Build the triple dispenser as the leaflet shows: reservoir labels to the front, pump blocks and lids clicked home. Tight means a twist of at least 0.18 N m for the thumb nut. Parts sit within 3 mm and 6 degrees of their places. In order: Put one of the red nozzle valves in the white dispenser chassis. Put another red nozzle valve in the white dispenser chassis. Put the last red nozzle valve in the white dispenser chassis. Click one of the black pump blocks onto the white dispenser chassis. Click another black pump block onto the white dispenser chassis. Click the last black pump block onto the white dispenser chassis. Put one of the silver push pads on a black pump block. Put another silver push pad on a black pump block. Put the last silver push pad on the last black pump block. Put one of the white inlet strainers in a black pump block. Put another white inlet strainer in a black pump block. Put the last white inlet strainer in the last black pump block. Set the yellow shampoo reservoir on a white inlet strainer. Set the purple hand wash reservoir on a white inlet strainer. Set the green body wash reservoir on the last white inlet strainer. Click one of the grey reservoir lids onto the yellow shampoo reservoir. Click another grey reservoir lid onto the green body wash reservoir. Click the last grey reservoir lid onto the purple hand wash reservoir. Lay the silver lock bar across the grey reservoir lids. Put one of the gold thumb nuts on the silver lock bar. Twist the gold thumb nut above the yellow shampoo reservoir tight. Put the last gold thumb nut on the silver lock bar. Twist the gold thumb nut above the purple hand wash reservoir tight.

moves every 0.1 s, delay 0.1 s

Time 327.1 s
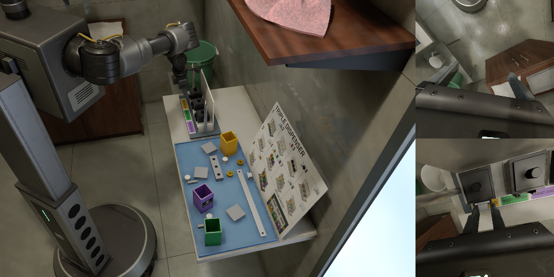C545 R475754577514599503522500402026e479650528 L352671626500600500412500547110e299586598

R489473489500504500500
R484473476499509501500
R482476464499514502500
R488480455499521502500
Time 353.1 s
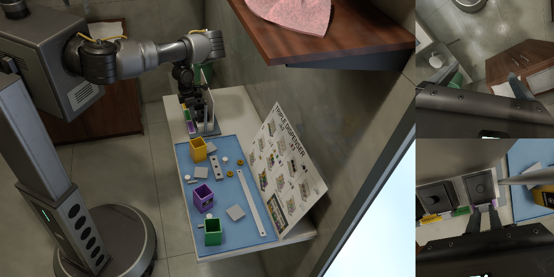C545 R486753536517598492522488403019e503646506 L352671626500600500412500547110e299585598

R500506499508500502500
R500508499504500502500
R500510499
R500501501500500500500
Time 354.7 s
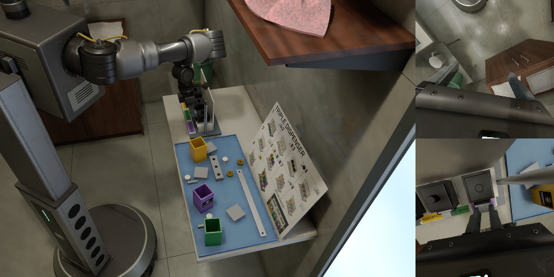C545 R485751536517598491522487403019e503645505 L352671626500600500412500547110e299585598

hold
R500500499
hold
hold
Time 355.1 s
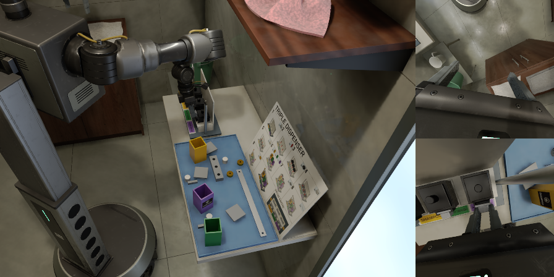C545 R485751535518598490522487403019e503645506 L353671625500600500412500547110e299585598

hold
R499500501
R500500501
hold
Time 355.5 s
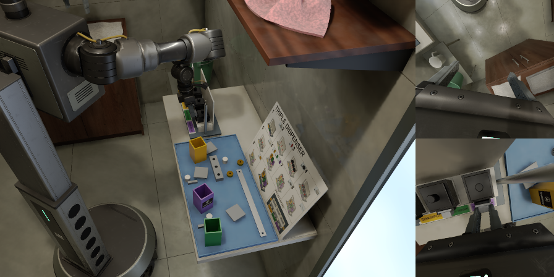C545 R485751536518598490522487403019e503645506 L352671626500600500412500547110e299585598

hold
hold
hold
R500499500
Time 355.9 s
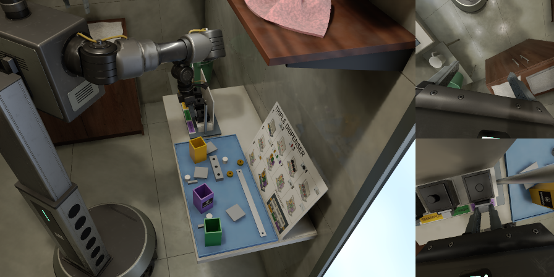C545 R485751536518598491522487403019e503645506 L352671626500600500412500547110e299585598

hold
R501501500
R501503500
R501504500
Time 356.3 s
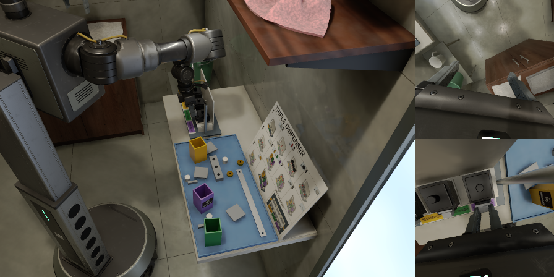C545 R485751536518598490522487403019e503645506 L352671626500600500412500547110e299585598

R500503501
R500503501503499501500
R500504500507499502500
R500505500510500502500
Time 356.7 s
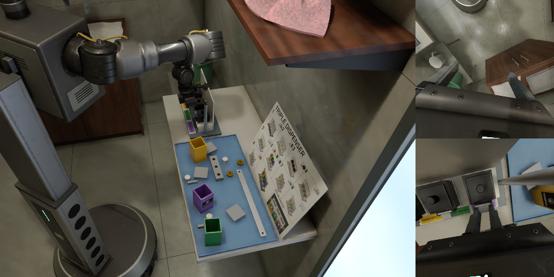C545 R486753536517598492522488403019e503646505 L352671626500600500412500547110e299585598

R500506500508500502500
R500508499
R500510499500500501500
R500501501500500500500
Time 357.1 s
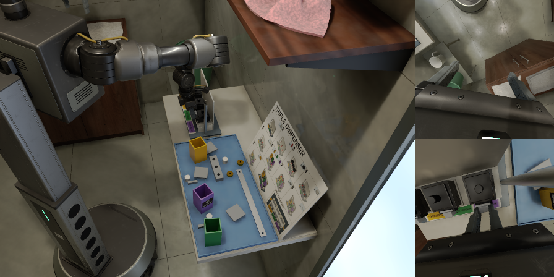C545 R486753536516599503523499403019e507647499 L352670625500600500412500547110e299585598

hold
R501501501
R501501501500500501500
hold
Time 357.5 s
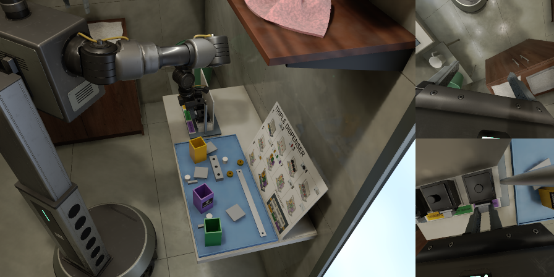C545 R485753536515599502523499403019e507647499 L353671625500600500412500547110e299586598

hold
R501497500501500500500
R500494500500500500500
R500494499494500499500
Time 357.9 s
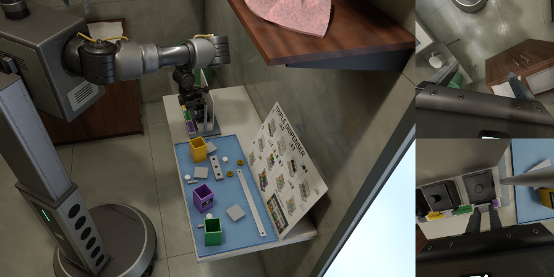C545 R486753536515599503522500403019e507647498 L352671626500600500412500547110e299585598

R500495498488500497500
R500496499490500497500
R499498500
hold
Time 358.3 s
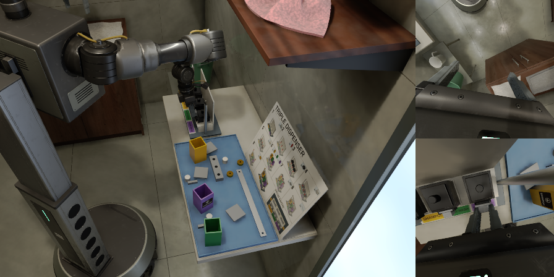C545 R486751536517598492522488403019e504645505 L352671626500600500412500547110e299585598

hold
R501500499
hold
hold
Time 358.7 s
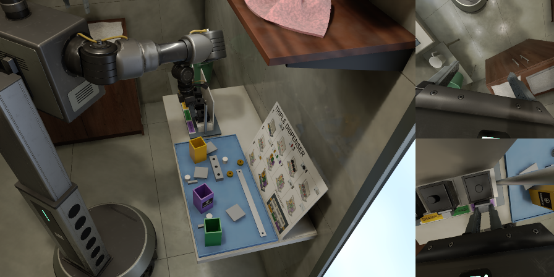C545 R486751536518598491522487403019e503645505 L353670625500600500412500547110e299585598

hold
R500501500
R501503500
R501505500
